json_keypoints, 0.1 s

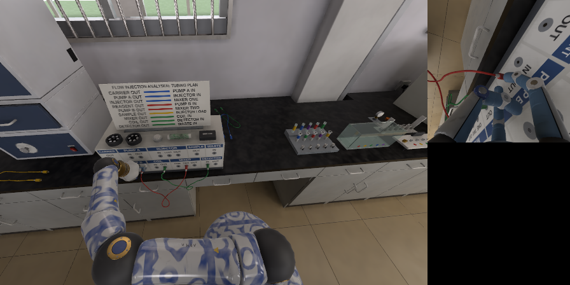R 466 489 79, 47 -2 -88, 88 -3 47, 28, tips 0 28 103, 16 9 146, -16 9 146. Base. Head -5 47. Camera 20 144 748, 68 -6 -73, -9 -100 0
{"arm": {"points": [409.4, 491.1, 184.2, 445.2, 489.6, 67.2, 487.4, 488.2, 90.0], "thumb": [0.0, 28.4, 102.7], "index": [16.2, 9.3, 146.4], "middle": [-16.4, 9.3, 146.4]}, "base": [0.0, 0.0, 0.000], "head": [-0.086, 0.821]}

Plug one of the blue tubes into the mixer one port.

{"arm": {"points": [402.4, 492.2, 196.9, 438.3, 490.4, 79.9, 480.3, 489.0, 102.6], "thumb": [0.0, 28.3, 102.8], "index": [15.4, 8.6, 145.6], "middle": [-16.4, 9.2, 146.4]}, "base": [0.1, 0.0, 0.000]}
